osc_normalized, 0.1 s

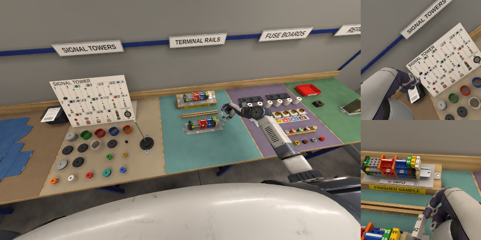R 550 -340 98, 10 59 -80, 99 -15 0, 21, tips 17 22 107, 17 71 108, 6 44 68, -10 41 60, -21 40 55. L 378 506 522, 0 0 -100, -100 0 0, 96, tips 15 12 123, 21 -106 124, 4 -106 125, -13 -107 122, -28 -104 102. Base. Head -9 54. Camera 122 -11 702, 58 -9 -81, -15 -99 0

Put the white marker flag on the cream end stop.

[-0.006, 0.032, 0.005, 0.116, -0.014, 0.039, 0.64, 0.000, 0.000, 0.000, 0.000, 0.000, 0.000, 0.000, 0.000, 0.000, 0.000, 0.000, 0.000, 0.000, 0.000, 0.000, 0.000, 0.000, 0.000, 0.000, 0.000, 0.000, -1.00, 0.000, 0.000, 0.000, 0.000, 0.000, 0.000, 0.000, 0.000, 0.000, 0.000, 0.000, 0.000, 0.000, 0.000, 0.000, 0.000, 0.000, 0.000, 0.000, 0.000]
